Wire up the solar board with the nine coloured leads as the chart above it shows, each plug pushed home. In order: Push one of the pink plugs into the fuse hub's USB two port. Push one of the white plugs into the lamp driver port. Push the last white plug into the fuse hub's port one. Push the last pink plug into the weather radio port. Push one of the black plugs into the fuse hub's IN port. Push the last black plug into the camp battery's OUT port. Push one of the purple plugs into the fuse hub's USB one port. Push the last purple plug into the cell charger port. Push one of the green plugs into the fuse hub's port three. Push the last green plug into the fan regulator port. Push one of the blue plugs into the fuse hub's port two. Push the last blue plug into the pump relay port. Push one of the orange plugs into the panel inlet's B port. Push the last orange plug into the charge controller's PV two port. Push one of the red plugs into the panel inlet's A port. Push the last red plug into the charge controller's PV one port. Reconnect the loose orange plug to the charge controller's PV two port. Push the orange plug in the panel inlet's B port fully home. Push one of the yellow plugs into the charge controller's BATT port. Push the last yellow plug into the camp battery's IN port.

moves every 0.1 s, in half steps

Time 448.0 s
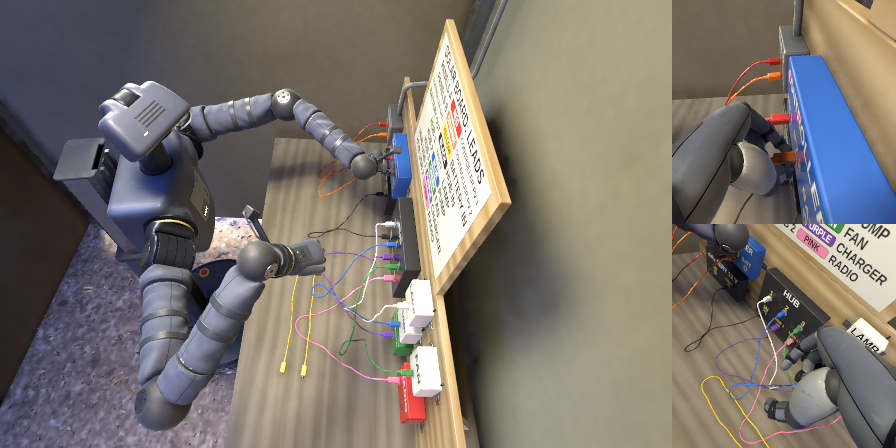C555 R491686354489597524591500541024t515520625i515574625m507543574r490540566l479539560e432682278 L556724462558581511519500402000t511462622i516440625m506454562r490457556l478458550e472676481

L498502497
hold
Lt507479491i505525488
Lt502493498i501509497
Lt500501500i500499500
Lt500502500i500498500
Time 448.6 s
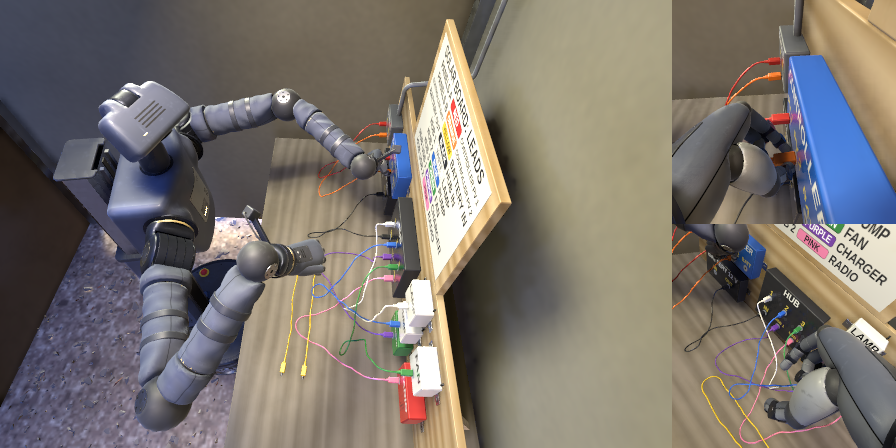C555 R491686354489597524591500541024t515520625i515574625m507543574r490540566l479539560e432682278 L556724462558581511519500402002t511463623i515439625m506454562r490457556l478458550e472676482

Lt500503500i500497500
Lt500504500i500497500
Lt501513501i499489500m500501505r500502504l500502503
Lt503513501i500489499m500502507l501503504
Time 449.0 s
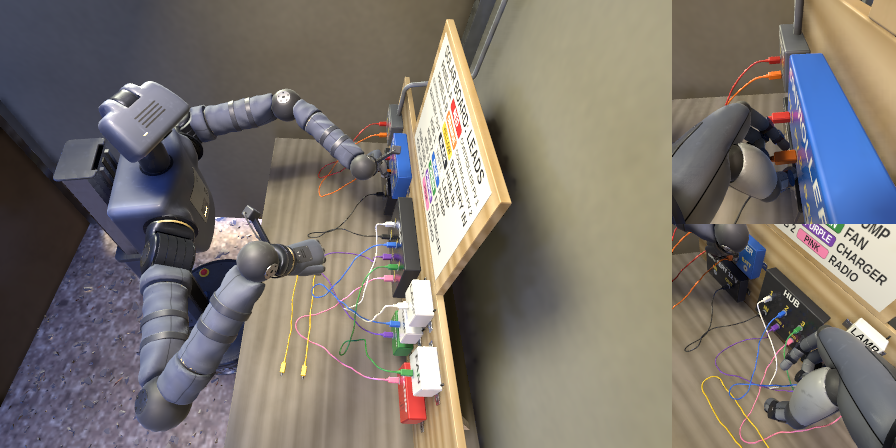C555 R491686354489597524591500541024t515520625i515574625m507543574r490540566l479539560e432682278 L555724462558581511519500402015t512473623i515430626m506455565r490458558l478459552e472676482

Lt503510501i500493499m500501508r500502507l500501504
Lt502505501i500498500m500500506r500500504l501502503
Lt503504501m500500505r500500502l501502503
Lt503504501r500500502l501501503
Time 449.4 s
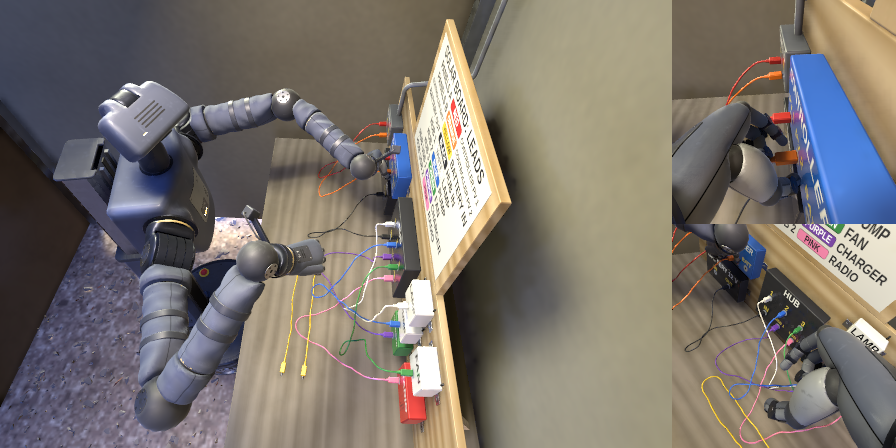C555 R491686354489597524591500541024t515520625i515574625m507543574r490540566l479539560e432682278 L555724462558581511519500402022t513478624i515426625m506456573r490459563l479462557e472676482

L500498500t504504501
L486478500t504504501r500500502
L467456500498498501500t504504501r500500502l500500501
L436440504499498506500t501501500l500500501
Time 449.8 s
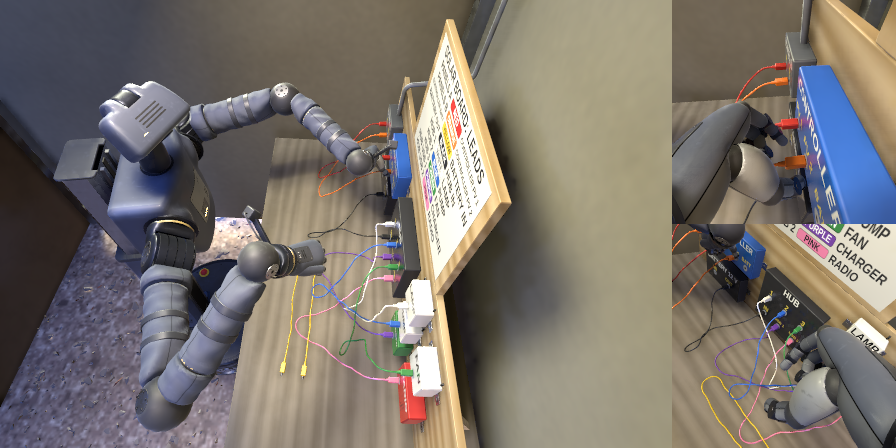C555 R491686354489597524591500541024t515520625i515574625m507543574r490540566l479539560e432682278 L550718462557582511519500402026t517482625i515426625m506456574r490459565l479461559e470673484

L407432503498500508500t499499500r500501501
L392428503498500511500e457418547
L388432508497500514500t499498500e443398537
L399442532498502511500e437416553
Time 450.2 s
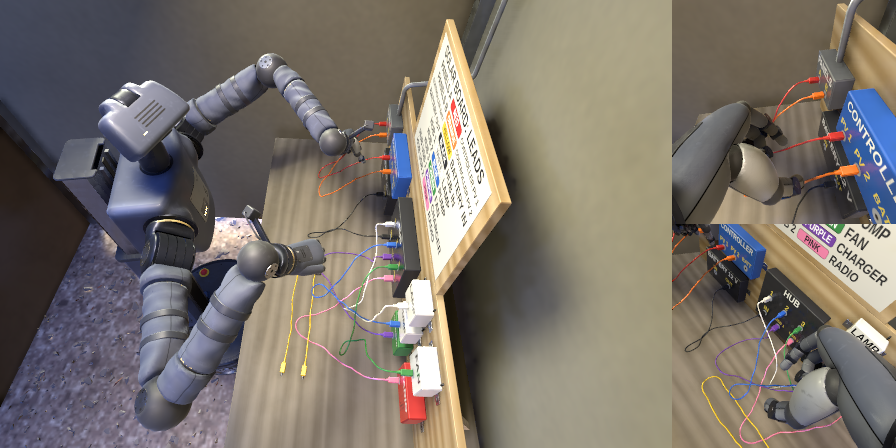C555 R491686354489597524591500541024t515520625i515574625m507543574r490540566l479539560e432682278 L531705463552585509518500402025t516481625i515426625m506456574r490460566l479461559e462656494

L422458560499506506500e438454576
L475492593499510498500e445494588
L523526616501512490500
L547542624501514487500
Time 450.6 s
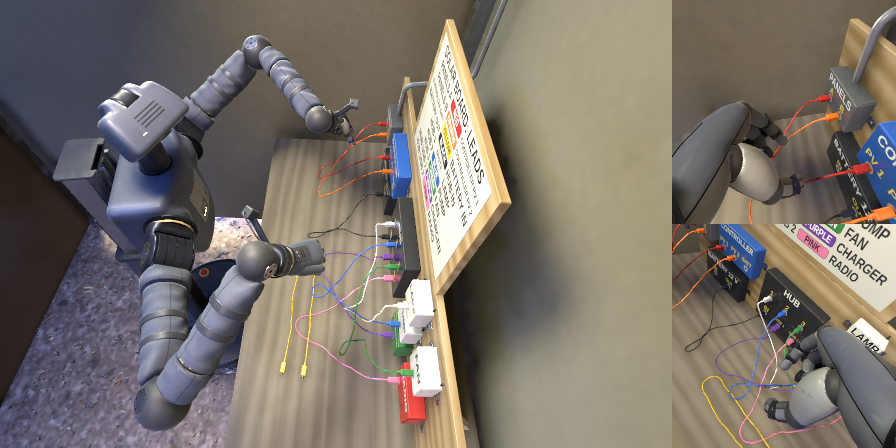C555 R491686354489597524591500541024t515520625i515574625m507543574r490540566l479539560e432682278 L525703484555583505510499401024t515480625i515426625m506456574r490460566l479461559e450653512

L551542619500516486500
L554542613500514486500
L559544602500512486500
L569548577501508487500
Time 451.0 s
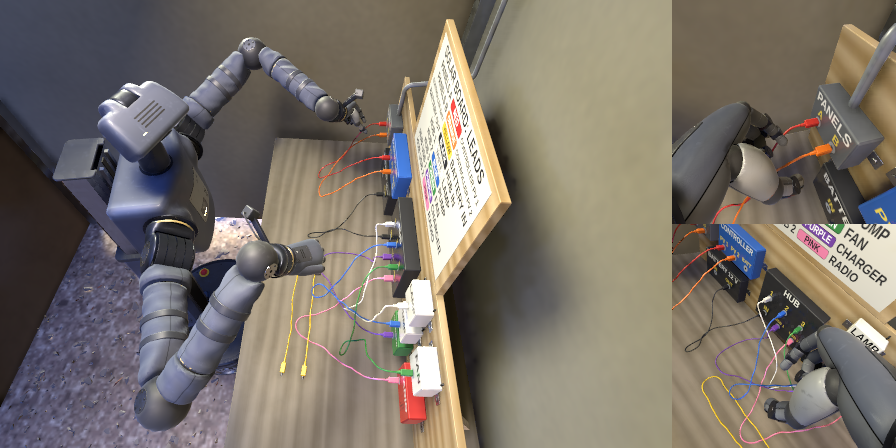C555 R491686354489597524591500541024t515520625i515574625m507543574r490540566l479539560e432682278 L537712506563577499501498400024t515480625i515426625m506456574r490460566l479461559e443663526

L577550548502506492500
L570542519e537522476
L554530506
L529514498
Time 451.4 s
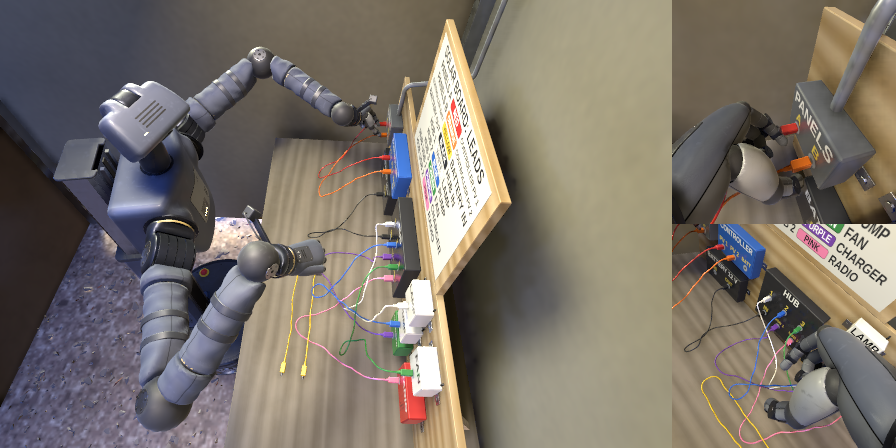C555 R491686354489597524591500541024t515520625i515574625m507543574r490540566l479539560e432682278 L550720511565576498498499400024t515480625i515426625m506456574r490460566l479461559e449668523

L511504498499500498500
hold
hold
L500500500
hold
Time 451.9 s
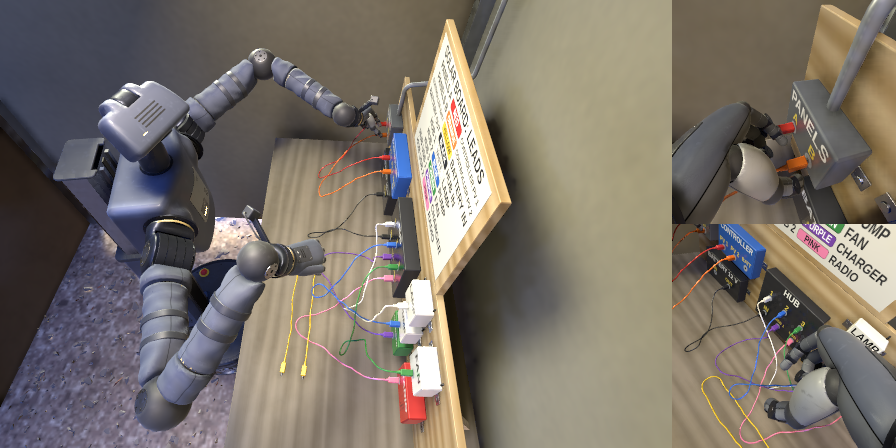C555 R491686354489597524591500541024t515520625i515574625m507543574r490540566l479539560e432682278 L551721510565576498498499400024t515480625i515426625m506456574r490460566l479461559e450669522

L503506501
L511516502
L517524501502500499500
L519526500
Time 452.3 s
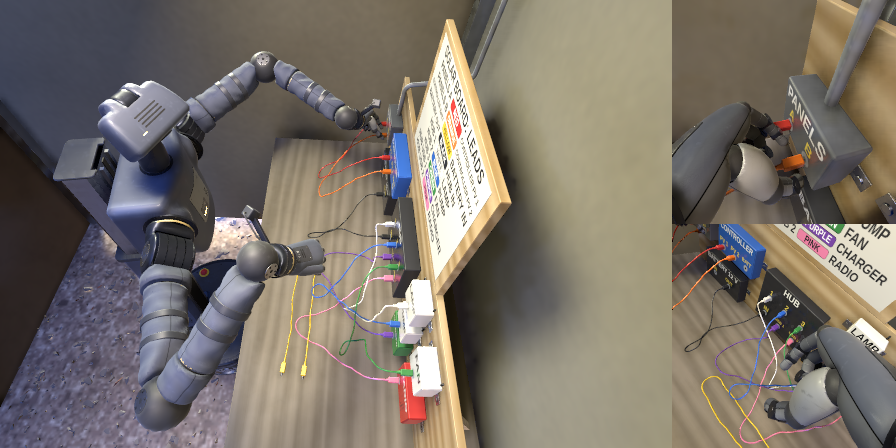C555 R491686354489597524591500541024t515520625i515574625m507543574r490540566l479539560e432682278 L554724511566576498499499400024t515480625i515426625m506456574r490460566l479461559e451671521

L514520500
hold
hold
hold
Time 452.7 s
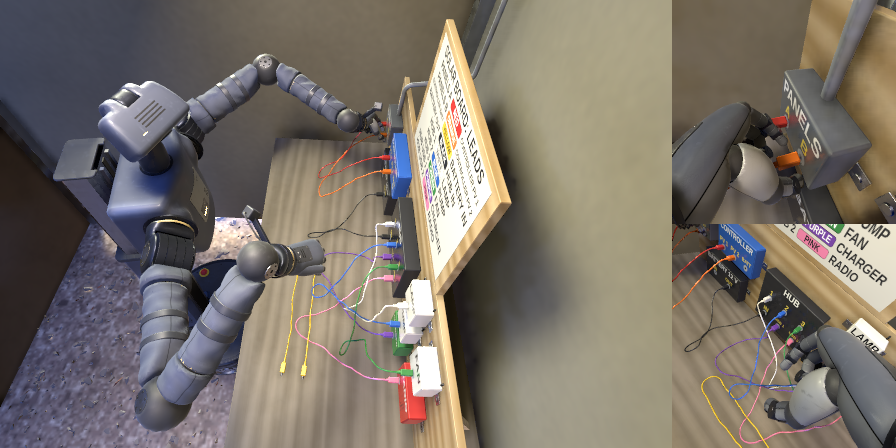C555 R491686354489597524591500541024t515520625i515574625m507543574r490540566l479539560e432682278 L555726511566575498498499400024t515480625i515426625m506456574r490460566l479461559e453672520

hold
Lt500495500i500504500
Lt500494500i500505500
Lt500494500i500505500
Lt500494500i500505500
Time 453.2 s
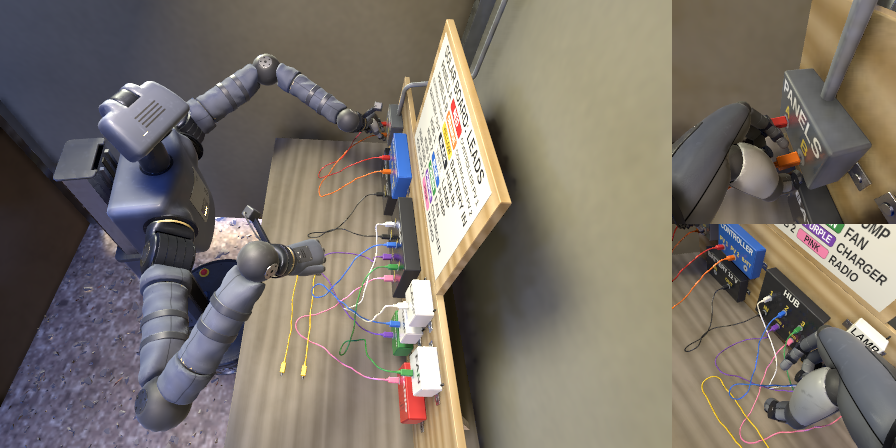C555 R491686354489597524591500541024t515520625i515574625m507543574r490540566l479539560e432682278 L555726511566575498498499400017t516475625i515430625m506456574r490460566l479461559e453672520

Lt500494500i500505500
Lt500495500i500505500
Lt499494500i500505500
Lt499495500i500505500
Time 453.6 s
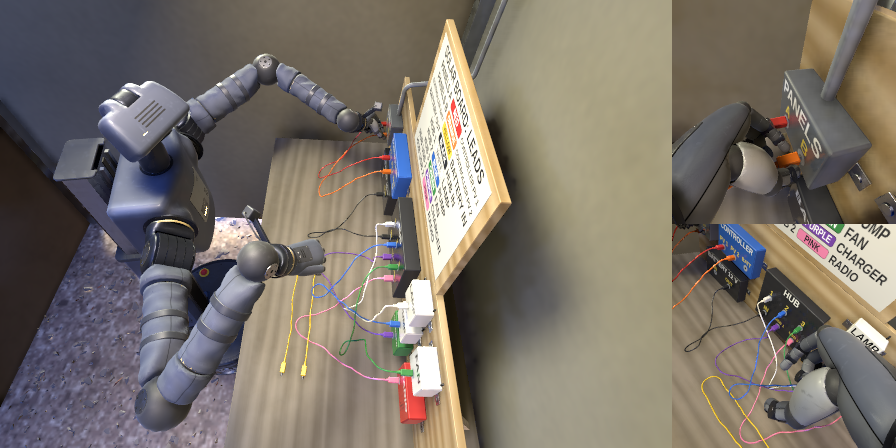C555 R491686354489597524591500541024t515520625i515574625m507543574r490540566l479539560e432682278 L555726511566575498498499400007t515468625i515436626m506456574r490460566l479461559e453672520

L500500500t499499499i500505500
Lt500500499i501506500
Li501506500
Lt501492498i501506498
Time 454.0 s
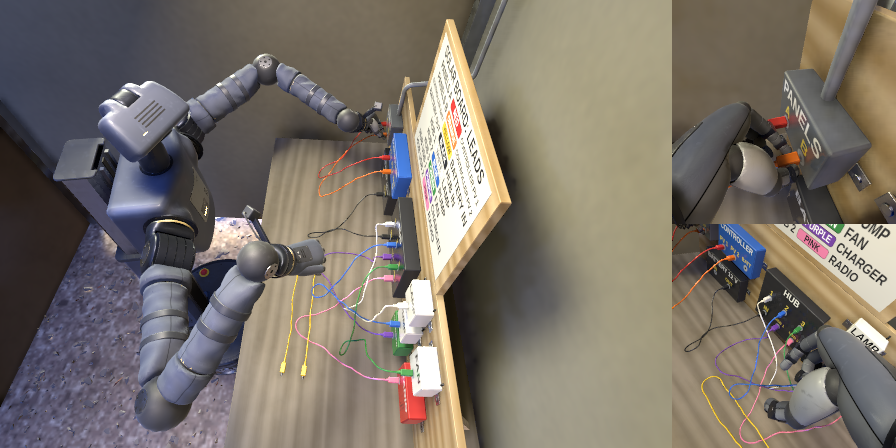C555 R491686354489597524591500541024t515520625i515574625m507543574r490540566l479539560e432682278 L555726511566575499499499400004t515468624i516441626m506456574r490460566l479461559e453672520

Lt502479493i503516493m500500497r500499498l500499498
Lt503468487i505526486r500500497l501500497
Lt504467485i506529484m500500497r500500497l501499497
Lm500500497r500500497l501499498
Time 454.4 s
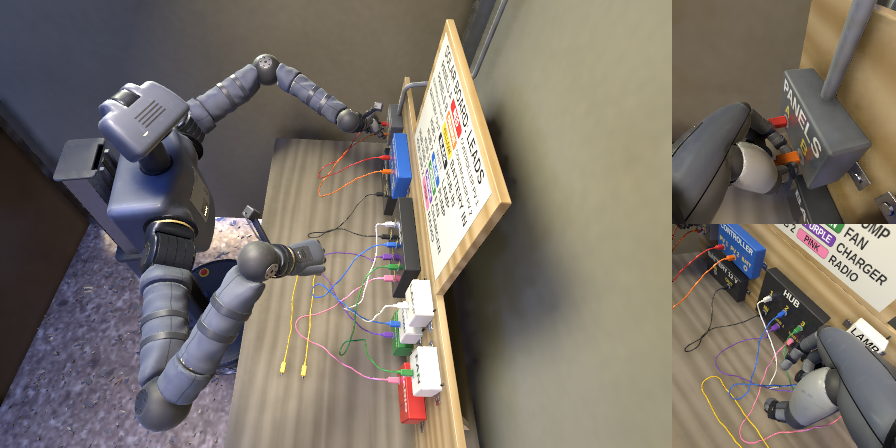C555 R491686354489597524591500541024t515520625i515574625m507543574r490540566l479539560e432682278 L555726511566575498498499400000t515465624i516442625m507456571r490460563l479461556e453672520

Li506529485m500500497r500500497l501499498
Lm500500497r500500497l500500498
Lm500500497r500500497l500500498
hold
Lm500500497r500499497l500499498
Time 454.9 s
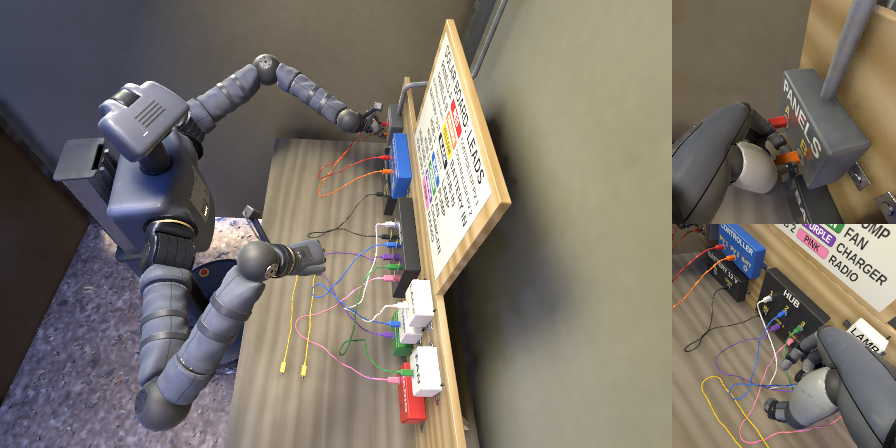C555 R491686354489597524591500541024t515520625i515574625m507543574r490540566l479539560e432682278 L555726511566575498498499400001t515465624i516442625m507456566r490460559l479460553e453672520

L498498501
Lm500500497
Lm500499498r499499499l500499499
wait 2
L500498500500502500500t505467484i507531483r500499499
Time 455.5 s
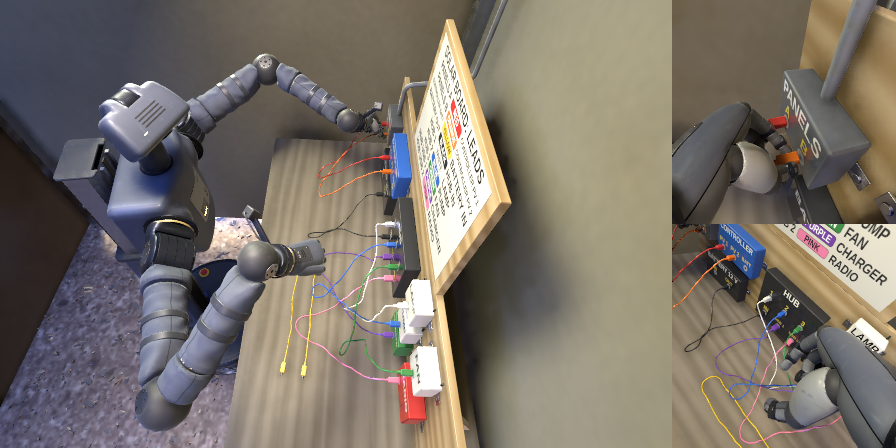C555 R491686354489597524591500541024t515520625i515574625m507543574r490540566l479539560e432682278 L555726511566575498498499400001t515465624i516442625m507455563r490458556l478458551e453672520

L503500498
L505500497
L507502496499496498500
L509502492499494498500
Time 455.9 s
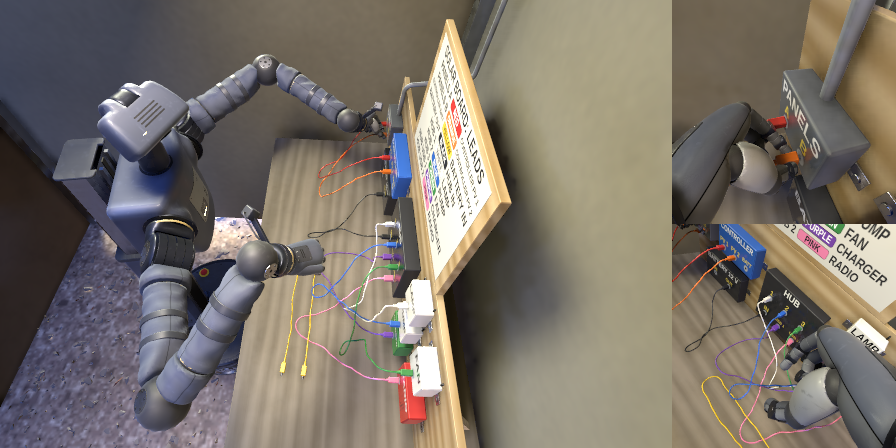C555 R491686354489597524591500541024t515520625i515574625m507543574r490540566l479539560e432682278 L555726511566575499499499400001t514464624i516442625m507455563r490457556l478458551e453672519

L511502491500492500500
L513502491500492500500
L515502490500492500500
L518502488500492500500
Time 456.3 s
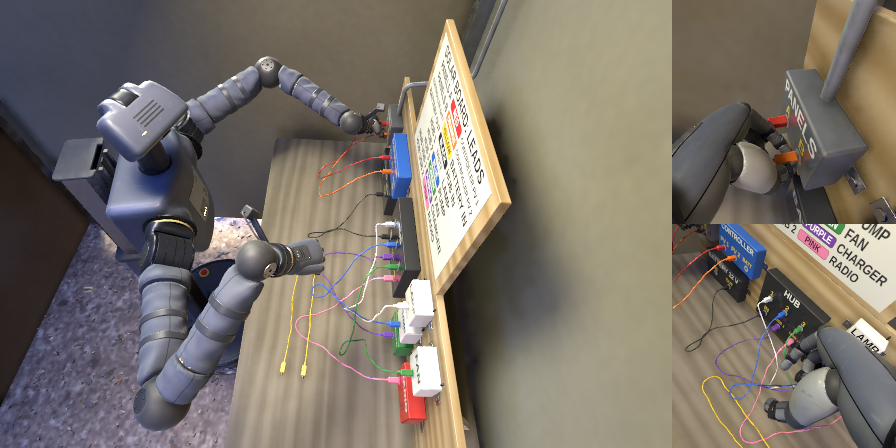C555 R490686354490597524591500541024t515520625i515574625m507543574r490540566l479539560e432682278 L556726510566575502505499400000t513464624i516442625m507455563r490457556l478458551e456673516

R503502498 L518500488500494500500
L517500489
L520502490499498498500
L520502490t509470486r500499500
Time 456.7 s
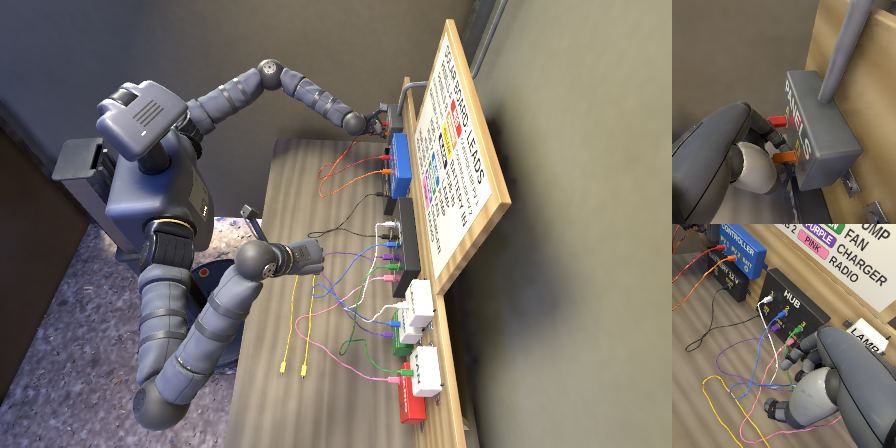C555 R490686354490597524591500541024t515520625i515574625m507543574r490540566l479539560e432682278 L557726510565576506510499401000t511462623i516440625m507455563r490457556l478458551e458673514

L520502490
L520502490t508470485i507534482
hold
hold
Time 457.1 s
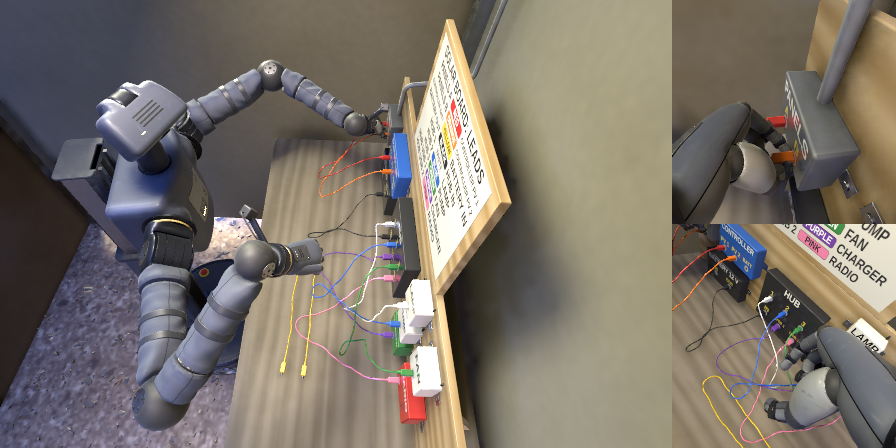C555 R490686354490597524591500541024t515520625i515574625m507543574r490540566l479539560e432682278 L557726510565576506511499401000t510461622i515440626m507455563r490457556l478458551e458673513

R507502500 L516502492
hold
L510502493
L504502495
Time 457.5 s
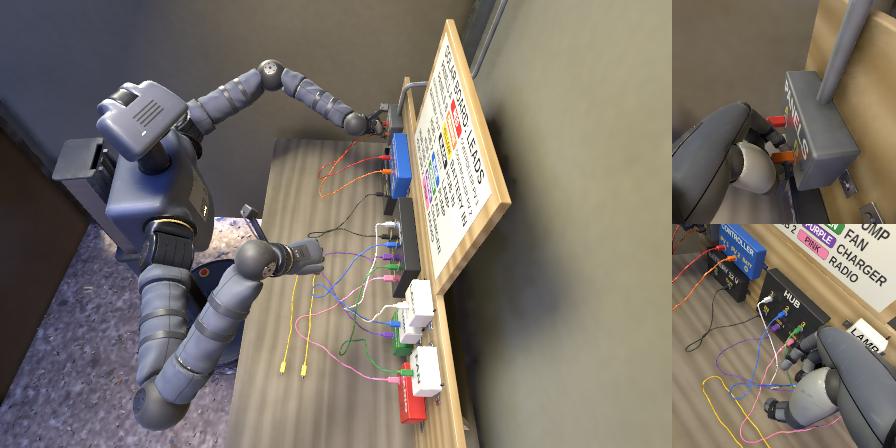C555 R490686354490597524591500541024t515520625i515574625m507543574r490540566l479539560e432682278 L557726510565575506511499401000t510461622i515440626m507455563r490457556l478458551e458673513

L499500496
R503502498 L498500497
L498498497
hold
R500500500 L498498497
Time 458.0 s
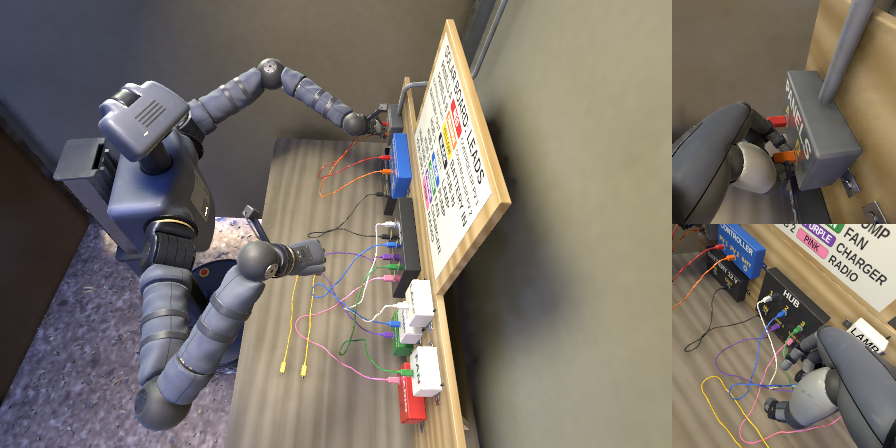C555 R491686354489597524591500541024t515520625i515574625m507543574r490540566l479539560e432682278 L557726510566575506510499401000t511462623i516440626m507455563r490457556l478458551e457673515

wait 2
Lt505476490i505527488
L499498496t501492497i501509497
Lt500501500i500499500
Lt500502500i500498500
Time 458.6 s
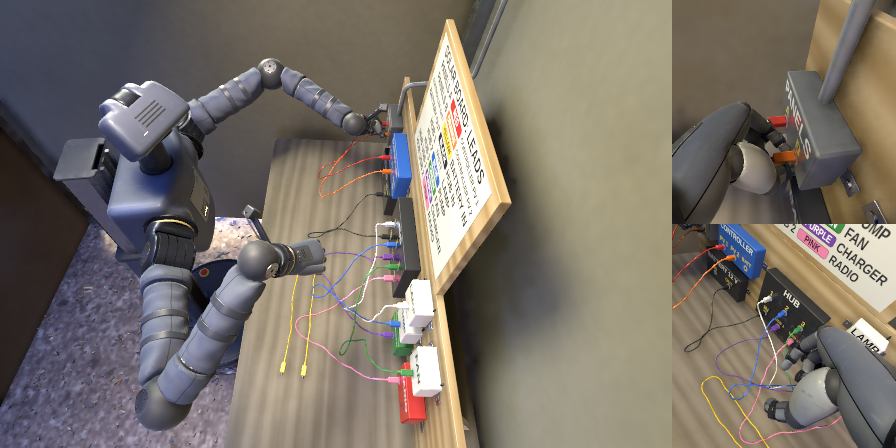C555 R491686354489597524591500541024t515520625i515574625m507543574r490540566l479539560e432682278 L557725510566575505510499400002t511463623i516437626m507455563r490457556l478458551e457673515

R499500498 Lt501503500i500498500
Lt501504500i500497500
Lt502513501i500489499m500502503r500502503l500502504
Lt502514501i500487499m500501504r500501503l500501503
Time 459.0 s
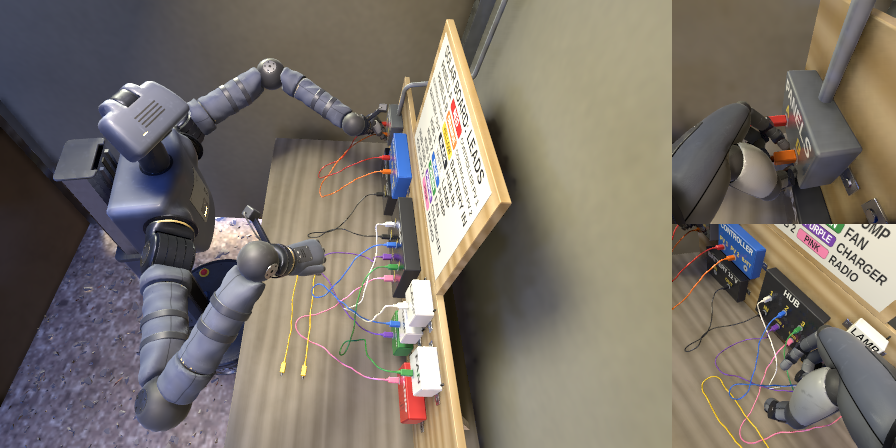C555 R491686354489597524591500541024t515520625i515574625m507543574r490540566l479539560e432682278 L556725509566575505510499400014t513472624i515429625m507456565r490458558l478460553e457673515

Lt502511501i499493500m500501509r500502506l501502506
Li500499500r500500504l501501504
Lt502503500i500502500m499500506r500500504l500500503
Lr500500502l500500502
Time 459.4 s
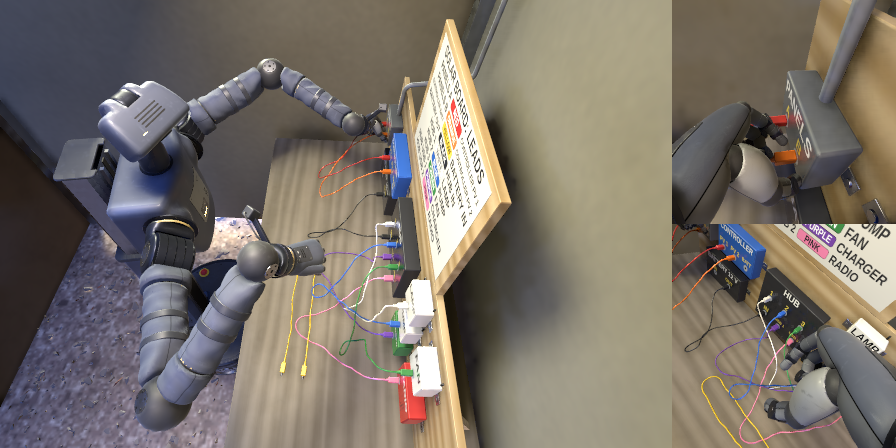C555 R491686354489597524591500541024t515520625i515574625m507543574r490540566l479539560e432682278 L556725509566575505510499400023t514479624i515426625m506457573r490459563l478460558e457673515

L497496499r500500502
L486478500t503502501
L467456500501500502500t502501501r500501501l501500501
L435440502499500506500t500500501r500501501
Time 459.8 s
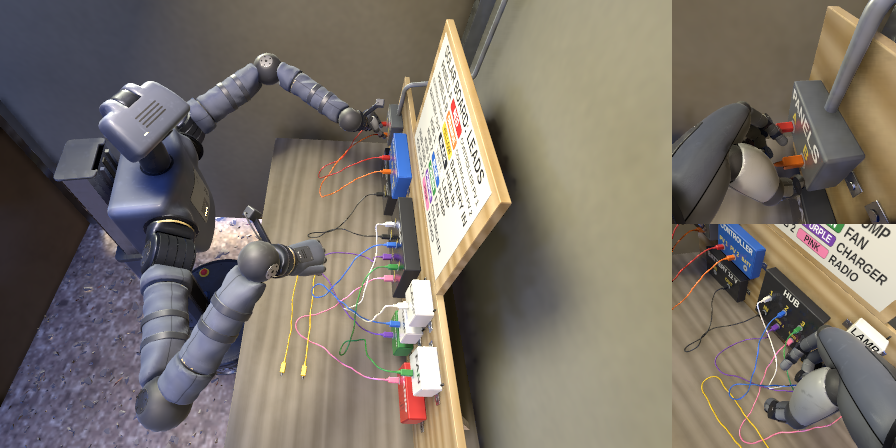C555 R491687354489597524591500541024t515520625i515574625m507543574r490540566l479539560e432682278 L551719509565576506509499400025t516481625i515426625m506457574r490459565l479461559e454670517

L407432503499500510500t499499500
L392430506499500513500r500500501
L387432502499502513500e424456545
L388442482499506513500
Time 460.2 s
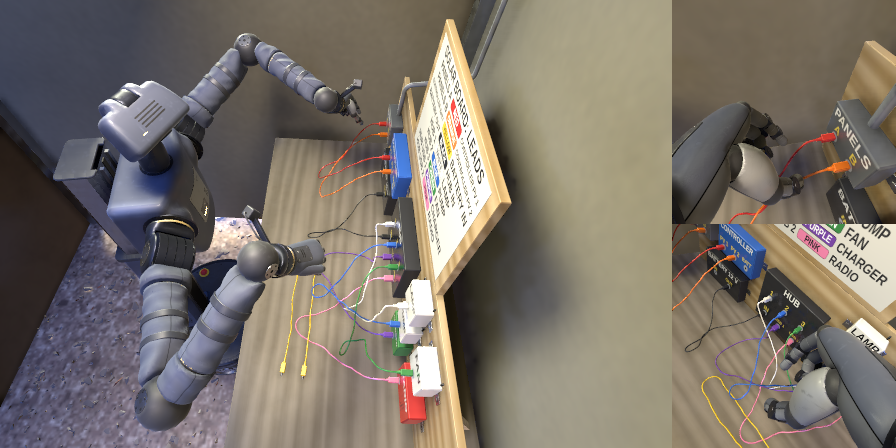C555 R491686354489597524591500541024t515520625i515574625m507543574r490540566l479539560e432682278 L528705509559581504508499400024t515480625i515426625m506457574r490459566l479461560e440661527

L396456458500512512500
L427490424500522507500
L459522393499532503500
L480542377500536500500e529494479
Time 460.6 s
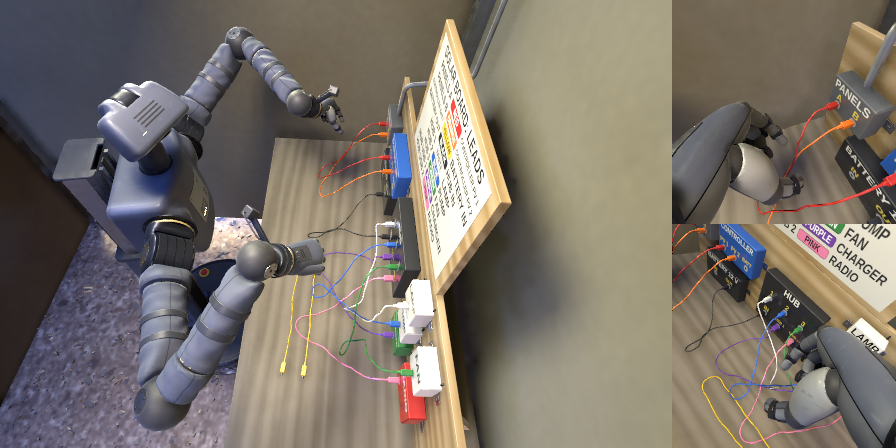C555 R491686354489597524591500541024t515520625i515574625m507543574r490540566l479539560e432682278 L514704491556582494490499400024t515480625i515426625m506457574r490459566l479461560e433657530

L486546376499538498500e539494468
L485546381499536498500
L485540388498534497500
L488532412499526498500
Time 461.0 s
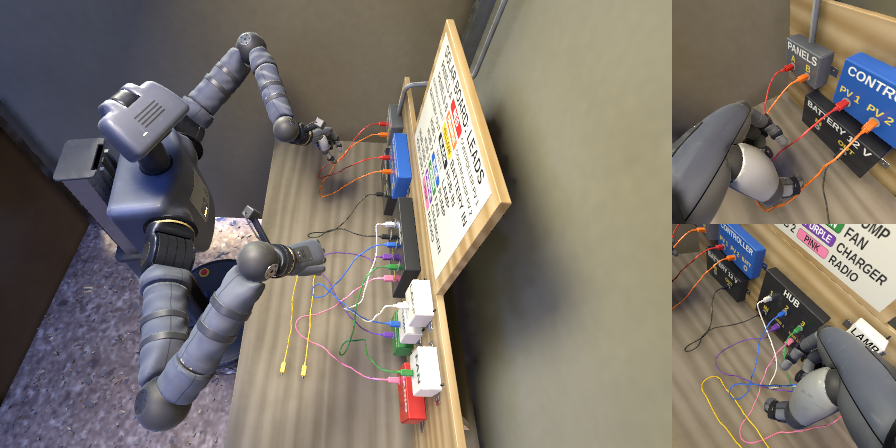C555 R491686354489597524591500541024t515520625i515574625m507543574r490540566l479539560e432682278 L511714466554581480465500406024t515480625i515426625m506457574r490459566l479461560e443657523

L492522441497518499500
L496510469497510499500
hold
L498500501
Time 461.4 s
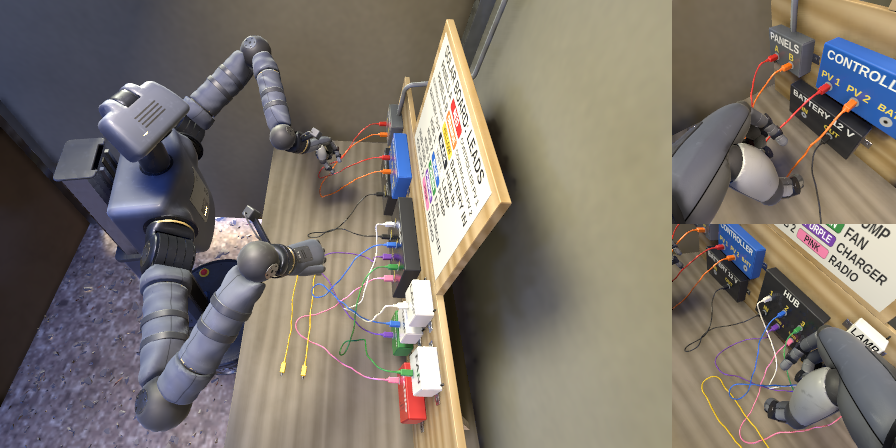C555 R491686354489597524591500541024t515520625i515574625m507543574r490540566l479539560e432682278 L511716460553581476460499408024t515480625i515426625m506457574r490459566l479461560e446658519

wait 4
L501500502
hold
hold
hold
